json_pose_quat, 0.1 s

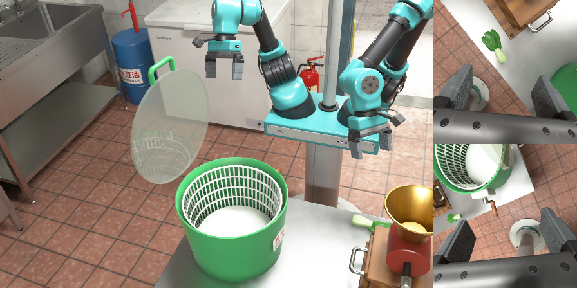R 521 -220 434, 46 8 -88, -22 -96 -20, 94. L 563 237 280, 34 26 -90, 71 -70 6, 85. Camera 1537 294 1060, -69 -39 -62, -41 90 -11
{"right": {"position": [0.521, -0.220, 0.434], "rotation": [0.072, -0.962, 0.131, -0.231], "gripper": 0.094}, "left": {"position": [0.563, 0.237, 0.280], "rotation": [0.054, -0.898, -0.381, -0.212], "gripper": 0.085}}

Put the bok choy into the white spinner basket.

{"left": {"position": [0.570, 0.244, 0.245], "rotation": [0.074, -0.864, -0.445, -0.226]}}
